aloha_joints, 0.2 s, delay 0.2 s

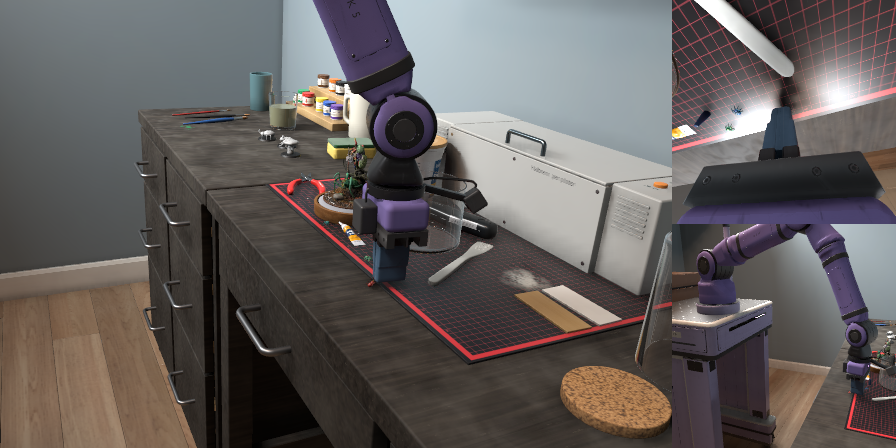R joints 13 65 -5 88 10 26 -15, 872 -257 18, 1 -1 -100, -15 -99 0, 0. Camera 482 -889 358, 41 84 -36, 90 -42 5
[0.219, 1.135, -0.092, 1.539, 0.181, 0.460, -0.267, 0.00]

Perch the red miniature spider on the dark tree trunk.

[0.221, 1.127, -0.091, 1.556, 0.181, 0.452, -0.269, 0.02]
